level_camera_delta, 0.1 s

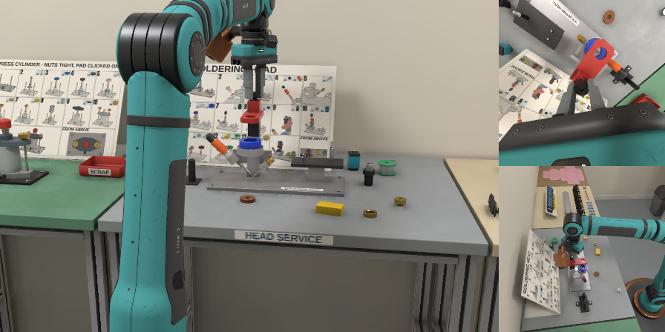R 12 246 1463, 0 100 -1, -77 0 -64, 23. Camera 468, 0 28 96, 100 0 0

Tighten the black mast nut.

R500500499500579500477
